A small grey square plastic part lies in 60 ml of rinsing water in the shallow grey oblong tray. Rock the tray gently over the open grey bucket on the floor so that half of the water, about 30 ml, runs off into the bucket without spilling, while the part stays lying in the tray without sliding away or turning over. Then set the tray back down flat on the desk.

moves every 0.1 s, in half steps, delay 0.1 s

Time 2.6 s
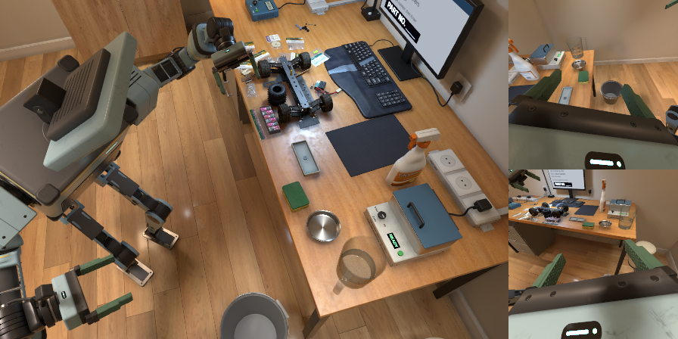C556 R418693308580529552558480421110e333743282 L484686454531533411407531479110e419724528

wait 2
L506500501500498498500
L512500500501496494500
L520498501499496490500
L528496502500494488500
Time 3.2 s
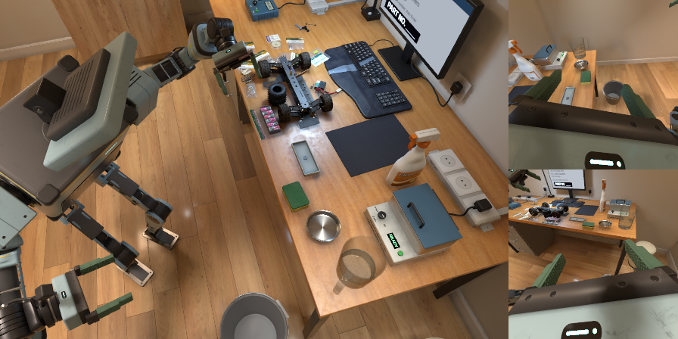C556 R418693308580529552559480421110e333743282 L486686454533532411409534478110e419724528

L536496503500492484500
L542496502501490478500e511506492
L550494503504486474500e514508490
L556492506504484472500e513506492
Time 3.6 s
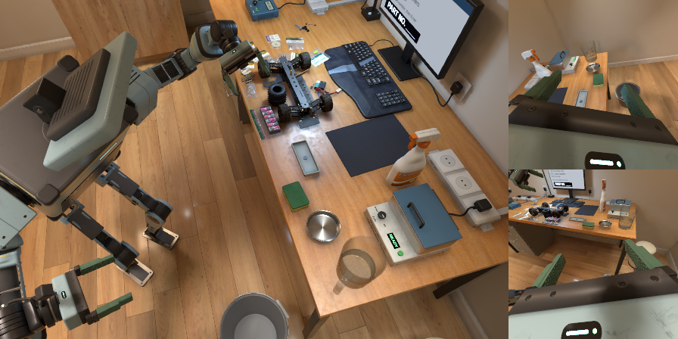C556 R418693308580529552559480421110e333743282 L494685454543527414416547472110e421724527

L561490509507484469500e513504492
L565488509507482465500e516506490
L567486512510482459500e516506490
L569484514514480456500e518504488
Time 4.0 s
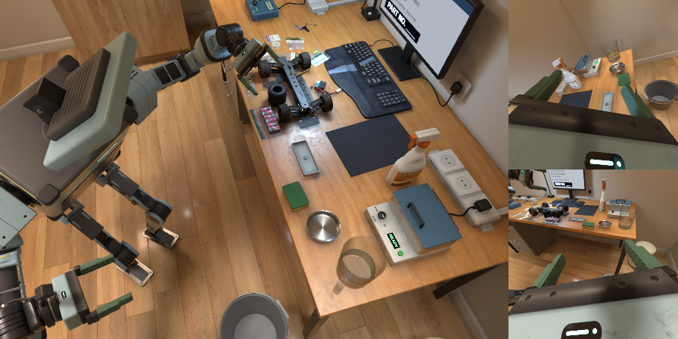C556 R418693308580529552558480421110e333743282 L508682456560518422435567466110e424725525

L569478514517478454500e518504488
L567476514519476450500e520504487
L565472513524476447500e520506485
L559468513528476443500e522502485
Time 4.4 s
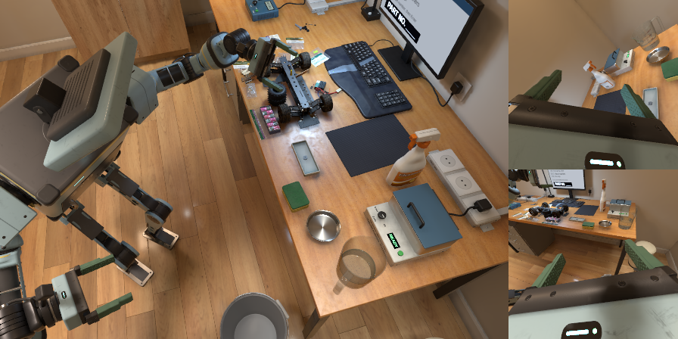C556 R418693308580529552558480421110e333743282 L523677459576502435470590469110e428726523

L553464510533474440500e522502485
L546460505537474439500e525502483
L537454497542474435500e525500483
L528454490544474434500
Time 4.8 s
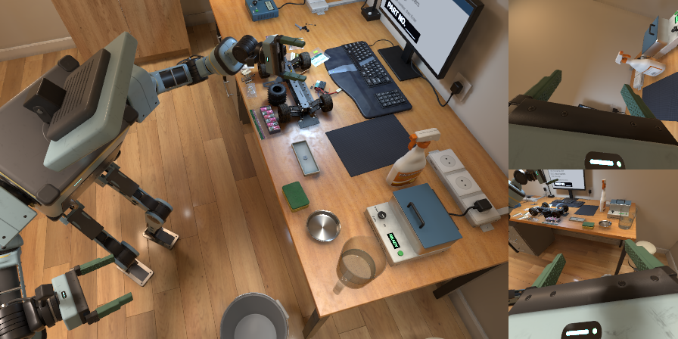C556 R418693308580529552559480421110e333743282 L534669460583480448519598493110e434726519

L517454480546474432500
L504454470551474429500
L494458459553474427500
L483464447555476425500
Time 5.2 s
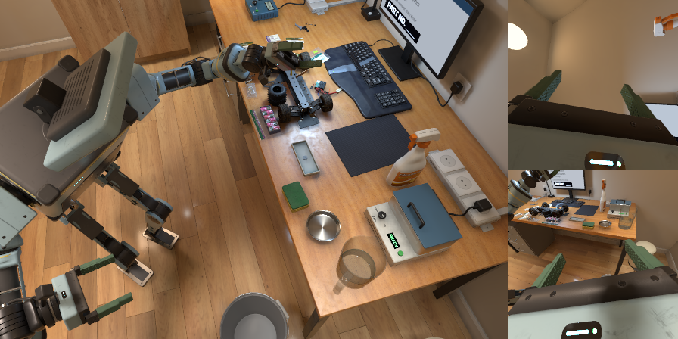C556 R418693308580529552558480421110e333743282 L537658455575455452563569534110e439725516

L475474436558476423500
L468484427560478424500
L465498420562480422500
L465512418562480420500e525488481
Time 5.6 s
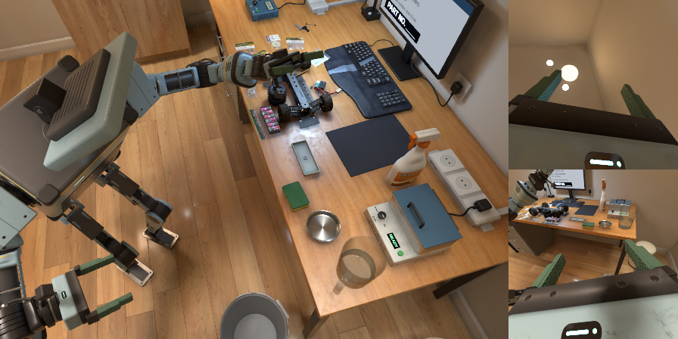C556 R418693308580529552558480421110e333743282 L531654440553440440577503564110e444724512

L471528419562478420500
L477542420564478420500
L481556424564482420500
L486568429564486420500
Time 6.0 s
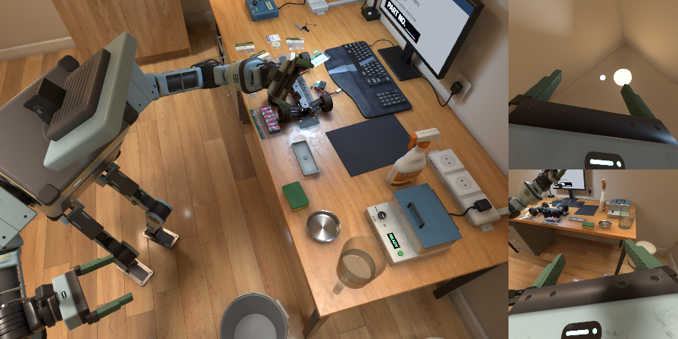C556 R418693308580529552559480421110e333743282 L525661423529449419545432558110e450721507

L491580436564488420500
L494588447562492422500
L498594459561498426500e518476488
L502600470563504430500e518470490
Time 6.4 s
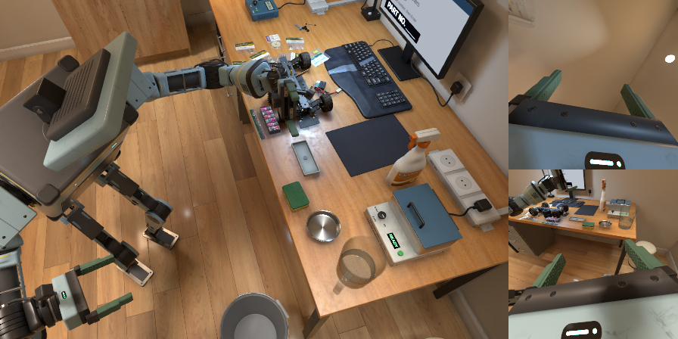C556 R418693308580529552559480421110e333743282 L523677411515475404496403525110e455718503

L508602485562508432500e516474490
L512602498559510438500e514478490
L515598510557512444500e511480492
L517592523556516449500e511476492
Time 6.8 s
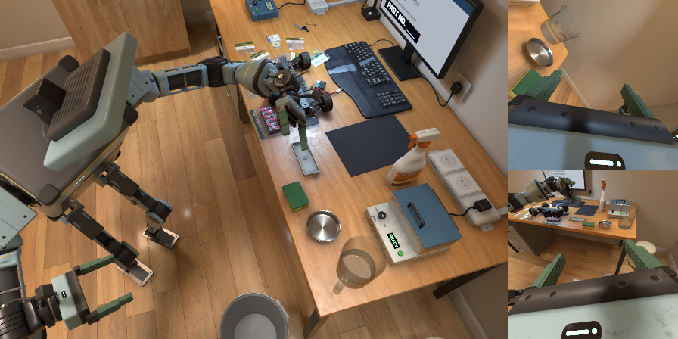C556 R418693308580529552559480421110e333743282 L525702407507520402442421479110e458712501

L519586533555518455500e511476492
L520578541552518459500e511476494
L519570547550518465500
L521560553547518470500
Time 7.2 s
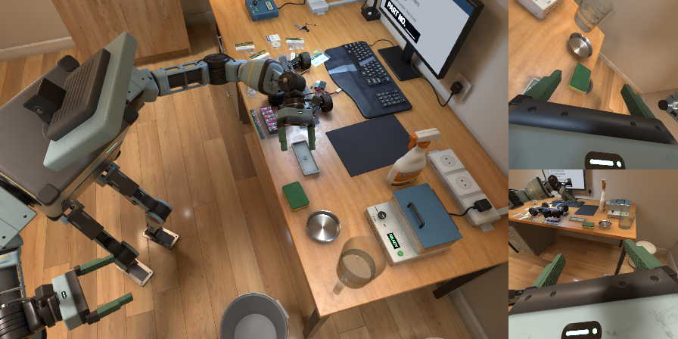C556 R418693308580529552559480421110e333743282 L530720415508555417417457464110e461707499

L519552553544518476500
L517544553539516479500
L515534551535514483500e504482499
L513528548532512486500e504482499
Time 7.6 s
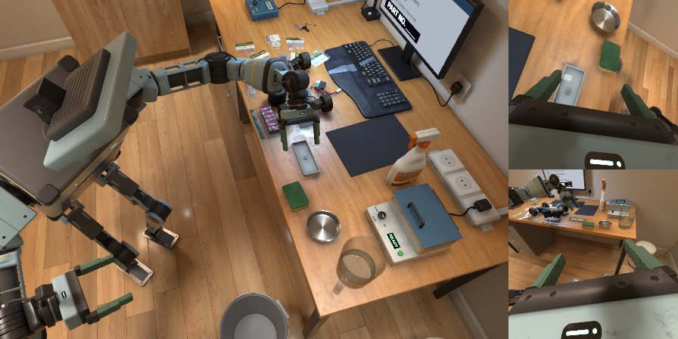C556 R418693308580529552559480421110e333743282 L534731427510577437407485466110e462705498

L512522542528510490500e505486497
L509518536521510493500
L508512529517508494500
L505508521513504496500
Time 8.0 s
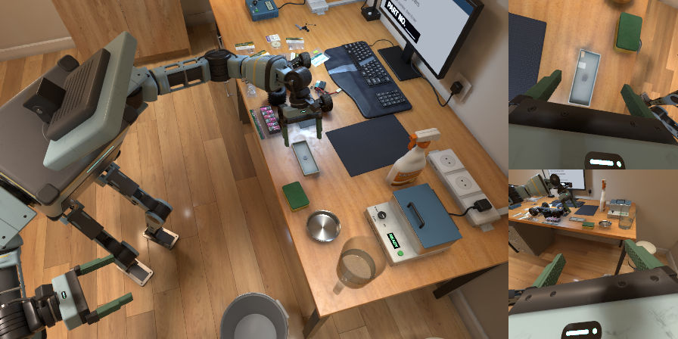C556 R418693308580529552559480421110e333743282 L536736436512587452404497472110e463702498

L502504512508502499500
hold
hold
L502512498500500500494
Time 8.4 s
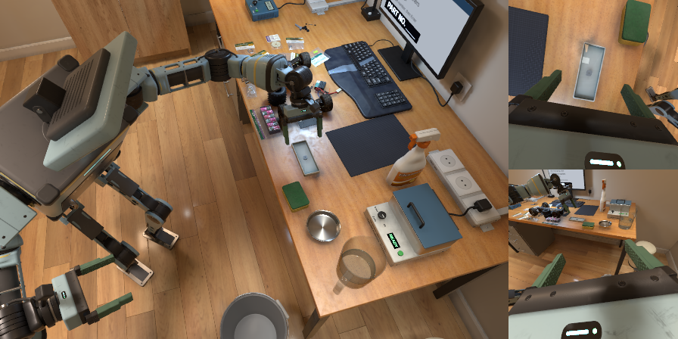C556 R418693308580529552559480421110e333743282 L537736439512589456404500474110e463701497

L505526495500502500480
L509542491
L510556489498500500486
L507562493
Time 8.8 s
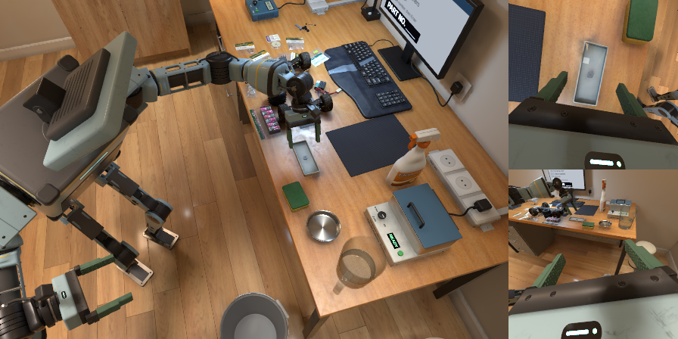C556 R418693308580529552559480421110e333743282 L538743437511589456403500475083e464703496

L507558497500502498497
L505546497
L500536498500500500500
L500522500
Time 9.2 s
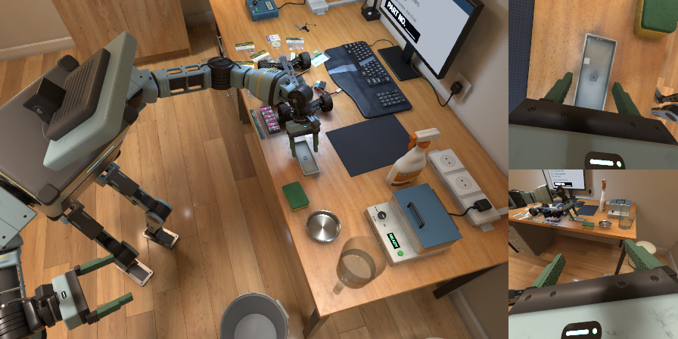C556 R418693308580529552559480421110e333743282 L539755436512589455403500475074e464708494

L500510500
L500502500
hold
L500500500500500500482
hold
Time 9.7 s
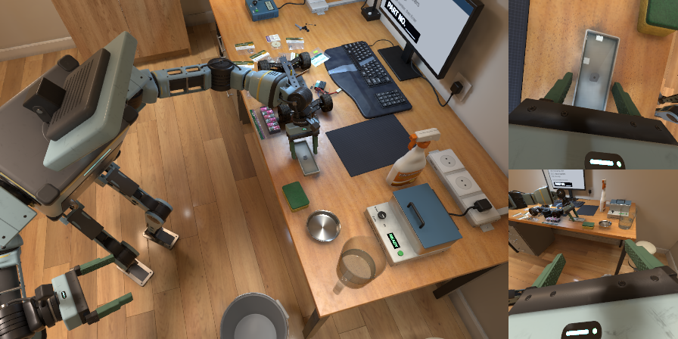C556 R418693308580529552559480421110e333743282 L539757436512589455403500475074e464709494

hold
hold
hold
hold
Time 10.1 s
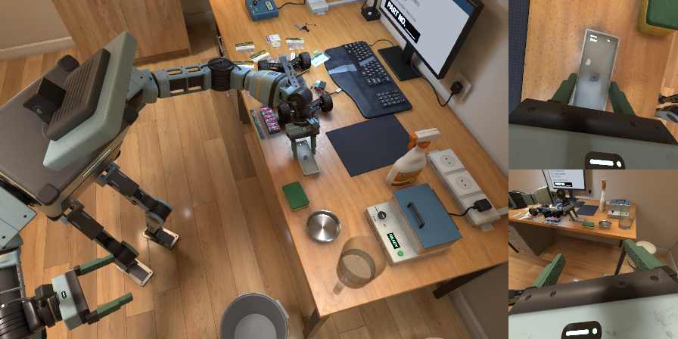C556 R418693308580529552559480421110e333743282 L539757436512589455403500475060e464709494

L500496500
L500488500
L500474500
L500464500
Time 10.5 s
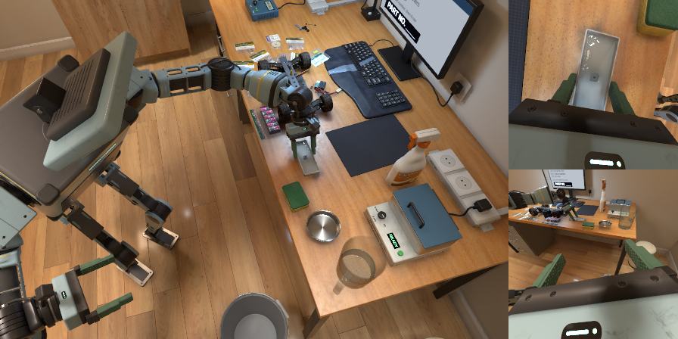C556 R418693308580529552559480421110e333743282 L539756436511589455403500475060e464708494

L500460500
L500462500
L502470500
L500482500
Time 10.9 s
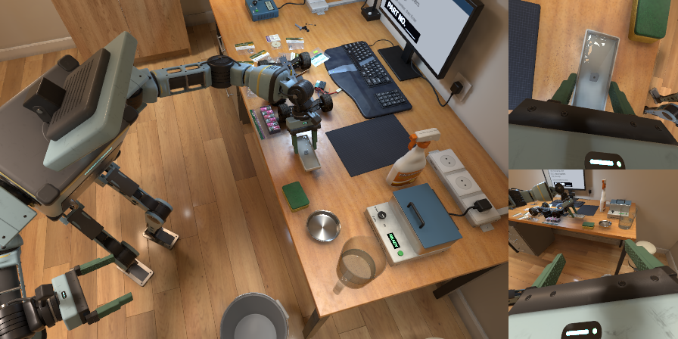C556 R418693308580529552559480421110e333743282 L539748436512589455403500475060e464706494

L500492500
hold
hold
hold
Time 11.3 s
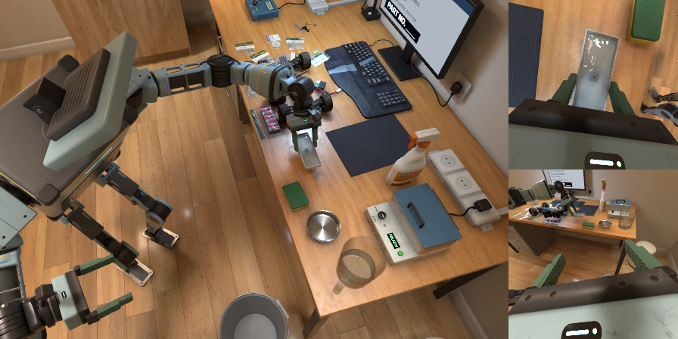C556 R418693308580529552559480421110e333743282 L539746436512589455403500475060e464705494

hold
hold
hold
hold
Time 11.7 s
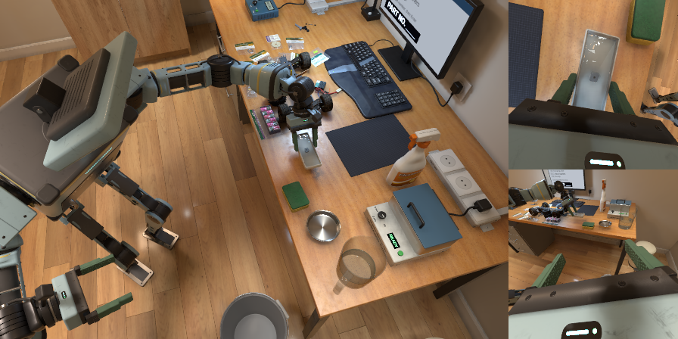C556 R418693308580529552559480421110e333743282 L539746436512589455403500475060e464705494

hold
hold
hold
hold
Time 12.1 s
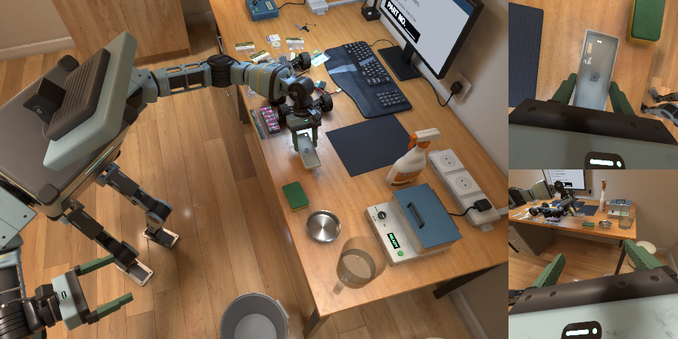C556 R418693308580529552559480421110e333743282 L539746436512589455403500475060e464705494

hold
L500498500500500498500
L498496498
L493492495502498498500
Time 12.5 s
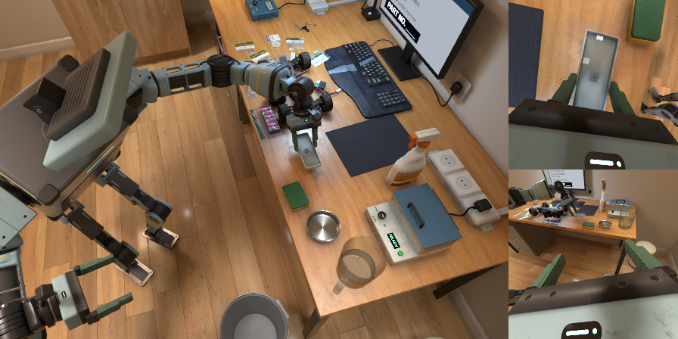C556 R418693308580529552559480421110e333743282 L539746436512589456403501475060e464705494

L489488490502498498500
L482484483502498498500
L473480476500496498500
L464478469500494498500
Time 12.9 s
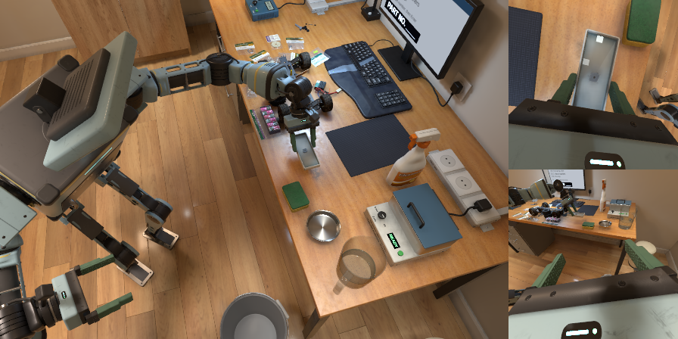C556 R418693308580529552559480421110e333743282 L538744435514589457403502474060e463704496

L453478459500494502500
L443480449497494504500e494488513
L436484442497492504500
L429488435497492504500
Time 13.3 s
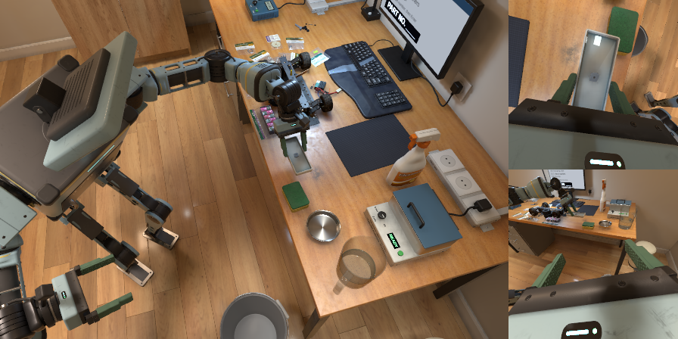C556 R418693308580529552559480421110e333743282 L527739425516589458405502469060e462702499

L425492429497492504500
L424498426497492506500
L424506424497492506500
L428514423499492506500
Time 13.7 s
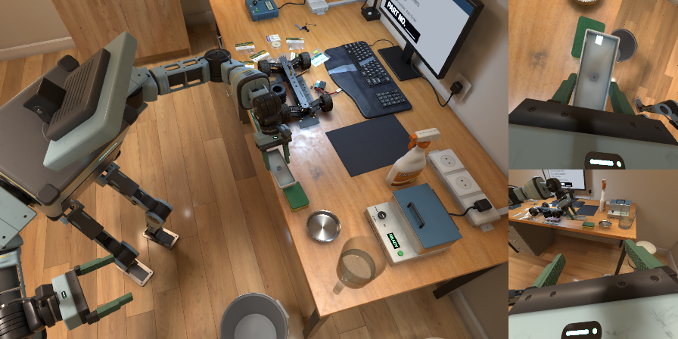C556 R418693308580529552559480421110e333743282 L511737410516589457407499463060e462703498

L433520422497492506500
L442530425497494504500
L449540430498494502500e514522458
L461548436498494500500e513522455
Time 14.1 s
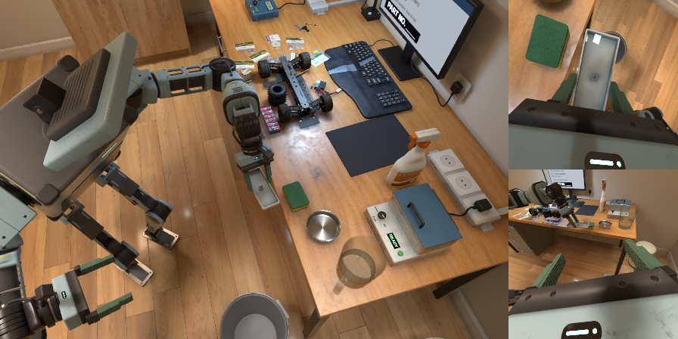C556 R418693308580529552559480421110e333743282 L496742393516589457410495458060e466707489

L470552443500496500500
L479558450500496498500
L486560454500496498500
L490562458500496498500
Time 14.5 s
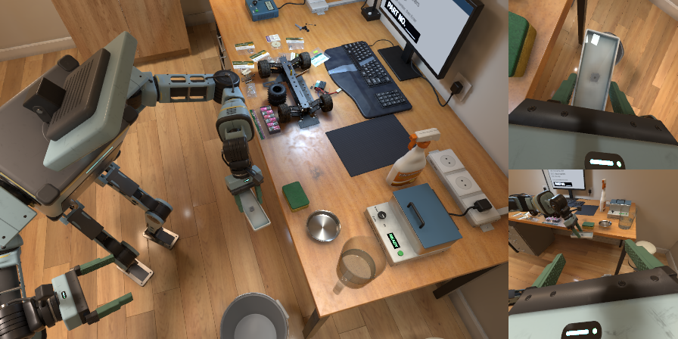C556 R418693308580529552559480421110e333743282 L489754380518589457411496454060e468713479

L493564463500496498500
L495564465500496498500
L495564465500496498500
L495564467
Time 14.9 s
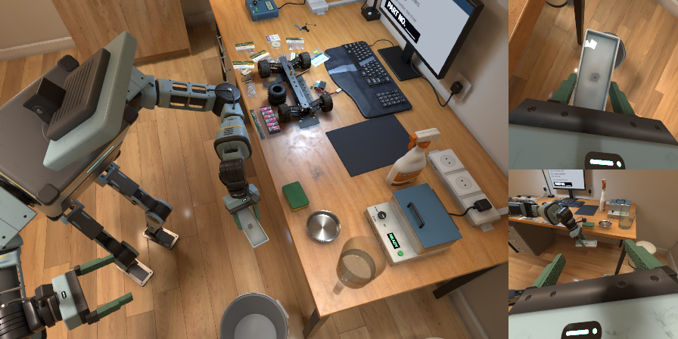C556 R418693308580529552559480421110e333743282 L488768371520589458413497451060e468721470

L494564469500496500500
L494564469e493526463
L493564467500498498500
L491562466500498498500
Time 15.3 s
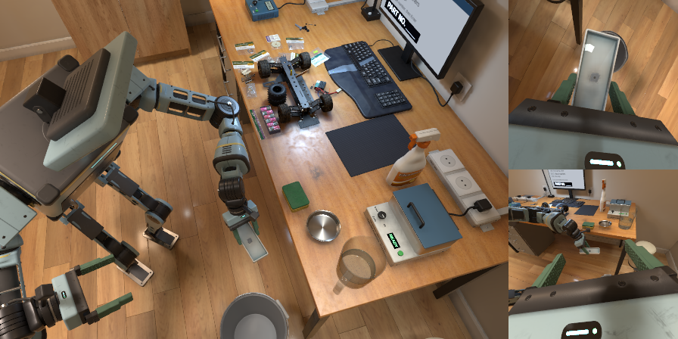C556 R418693308580529552558480421110e333743282 L487782364521589459414497449060e466728462

L488562468500496500500
L488562468
L485564465500498500500
L485562463
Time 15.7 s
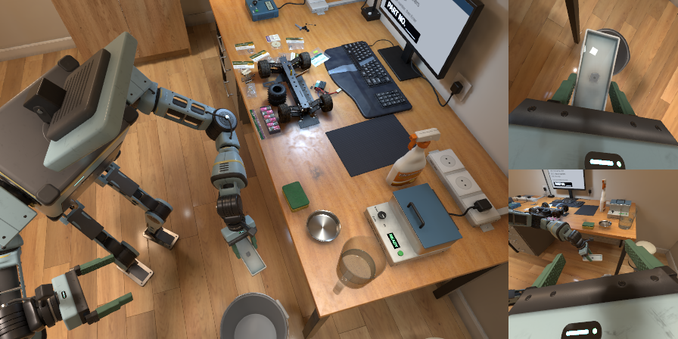C556 R418693308580529552559480421110e333743282 L485796357522589460415498447060e462735454

L483562465500498500500
L481562465
L477562462500498500500
L477560462
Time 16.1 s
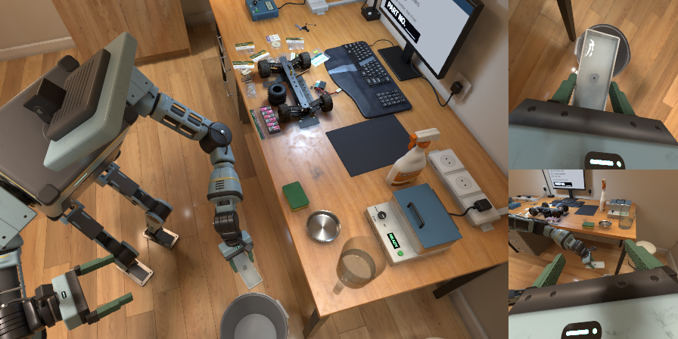C556 R418693308580529552559480421110e333743282 L481811349522589460416498446060e457742444

L475560462498498500500
L475558462
L475556464
L477548466498498498500
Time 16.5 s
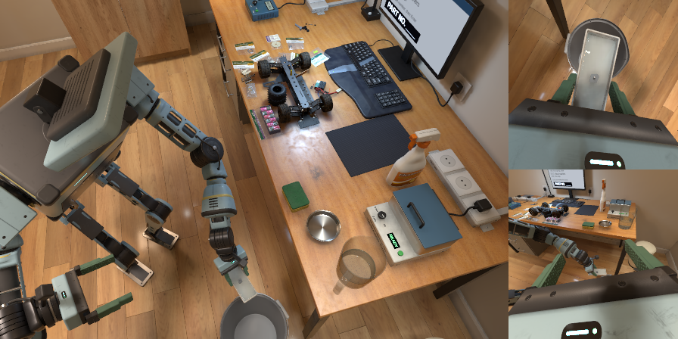C556 R418693308580529552559480421110e333743282 L476824340523589460416497445060e448747432

L478542471
L483532477500500498500
L486522484
L491514491502500498500
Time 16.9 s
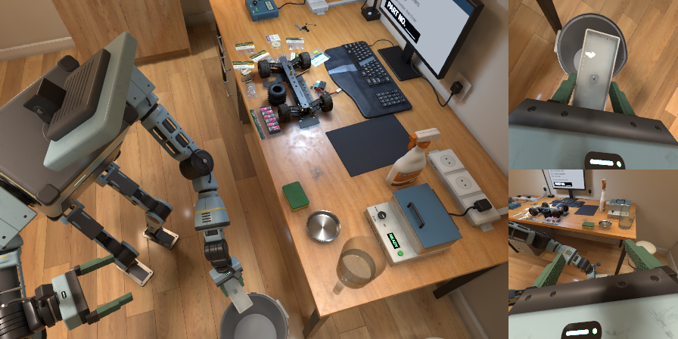C556 R418693308580529552559480421110e333743282 L471834334524588460417498445060e440749421

L497508495503500496500
hold
hold
hold
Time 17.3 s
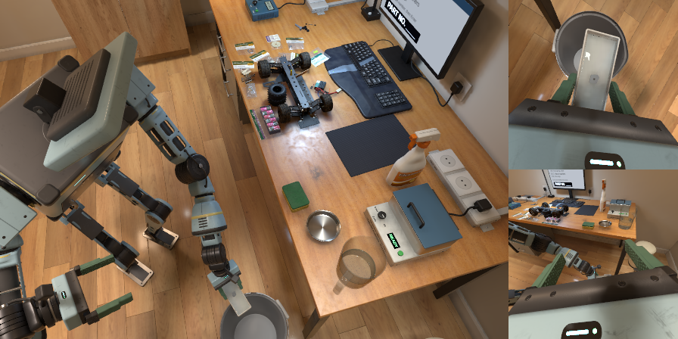C556 R418693308580529552559480421110e333743282 L470836332526588461416500445060e437749418

hold
hold
L500500500502500500500
L500498500
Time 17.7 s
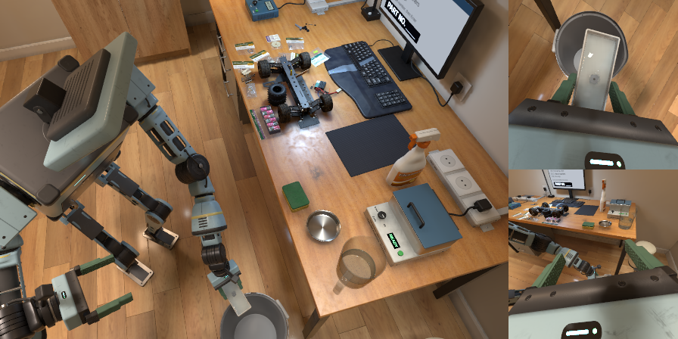C556 R418693308580529552559480421110e333743282 L470836332526588461416500445060e437749418

L498496498502500502500
L500498500
L500498500504498503500
hold
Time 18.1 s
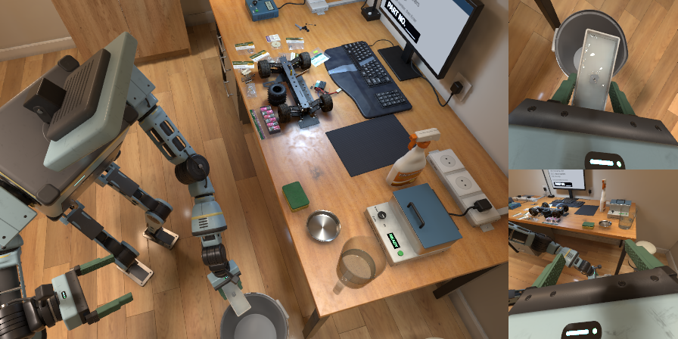C556 R418693308580529552559480421110e333743282 L470836332524589462416500445060e437749417

L500496500504500501500
L500496500
L500496498502500502500
L500498500502500502500
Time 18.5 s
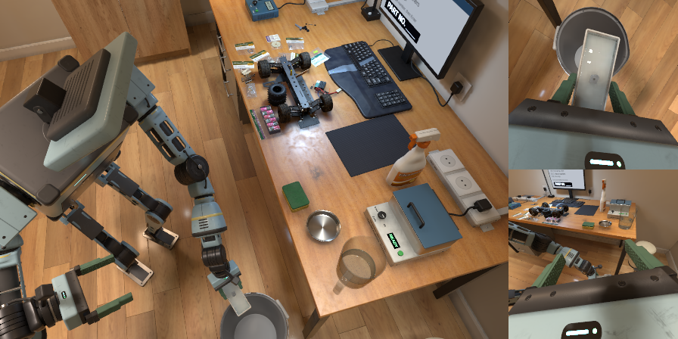C556 R418693308580529552559480421110e333743282 L470835332524590465417500445060e437748416

hold
L500498500502500500500
hold
L500498500502500502500
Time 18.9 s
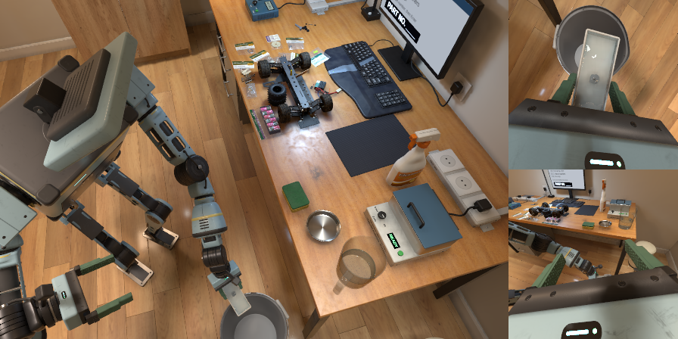C556 R418693308580529552559480421110e333743282 L470835332523591466417500444060e437748415

L500498500
hold
L500498500502500500500
hold
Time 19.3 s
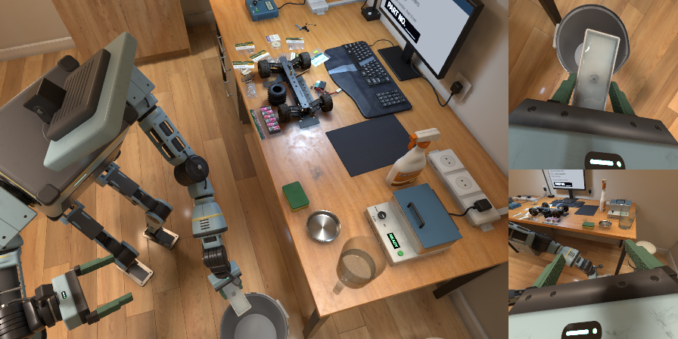C556 R418693308580529552559480421110e333743282 L470834332522592467417500444060e437747414

L500498500502500502500
L500498500
L500496500502500500500
L500498500502500500500
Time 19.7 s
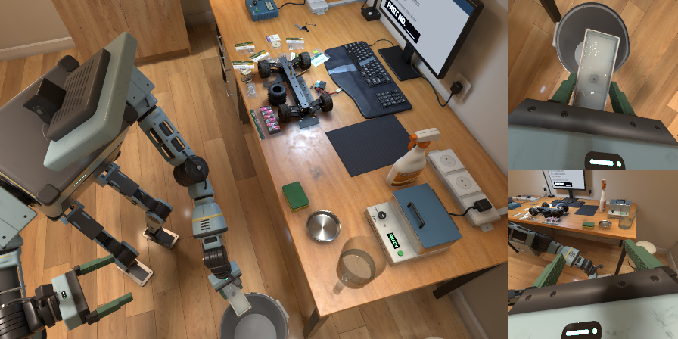C556 R418693308580529552559480421110e333743282 L470834332521593468417500445060e437747414

L500498500
L500498500502500502500
hold
L500498500502500500500
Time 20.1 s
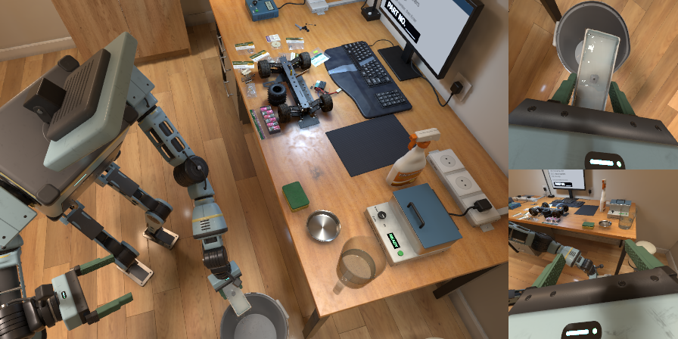C556 R418693308580529552559480421110e333743282 L470834332520593469417500445060e437746413

L500496500504500501500
hold
L500498498502500502500
L500498500502500502500
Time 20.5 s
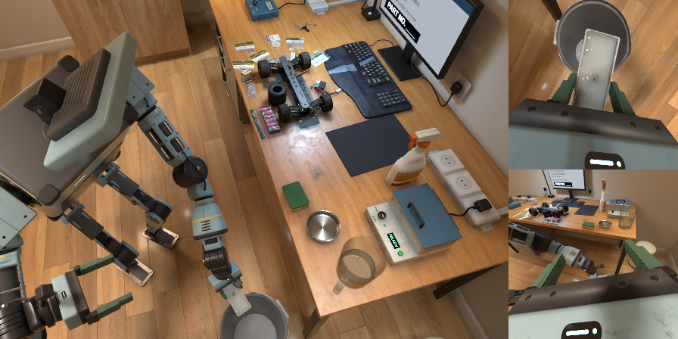C556 R418693308580529552559480421110e333743282 L470833332519594472417500445060e437745412

hold
L500498500502500500500
hold
hold
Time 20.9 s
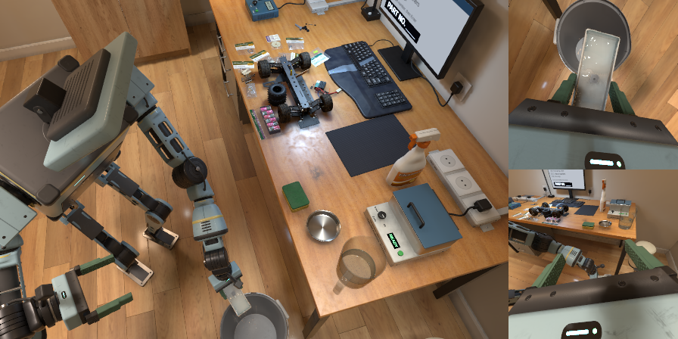C556 R418693308580529552559480421110e333743282 L470833332518594473417500445060e436745411

hold
hold
hold
hold
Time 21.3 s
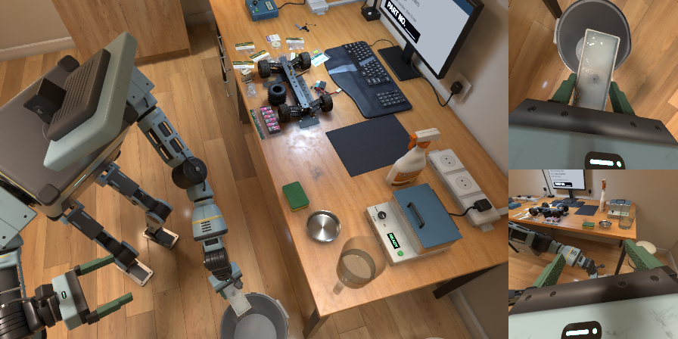C556 R418693308580529552559480421110e333743282 L470833332518595473417500445060e436745410

hold
hold
hold
hold
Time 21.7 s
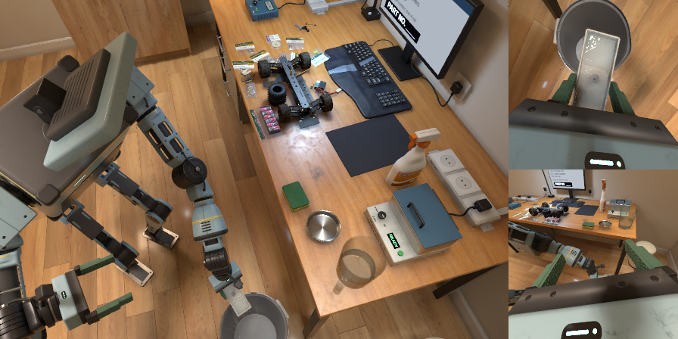C556 R418693308580529552559480421110e333743282 L470833332518595473417500445060e436745410

hold
hold
hold
hold
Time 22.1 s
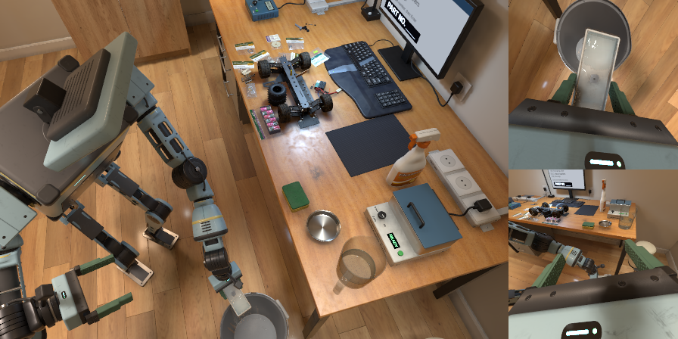C556 R418693308580529552559480421110e333743282 L470833332518595473417500445060e436745410

hold
hold
hold
hold
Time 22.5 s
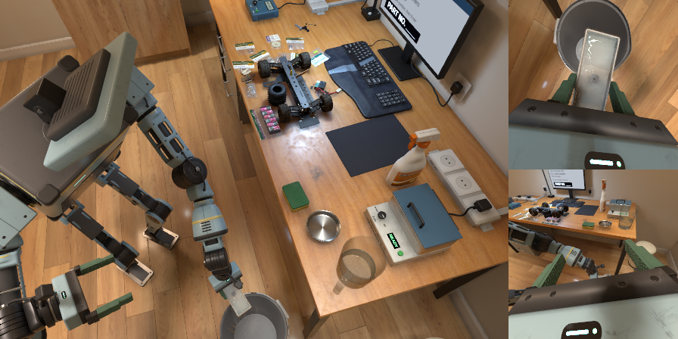C556 R418693308580529552559480421110e333743282 L470833332518595473417500445060e436745410

L500502500
L500504500498500500500
L500504500494500497500
L500506500492500497500
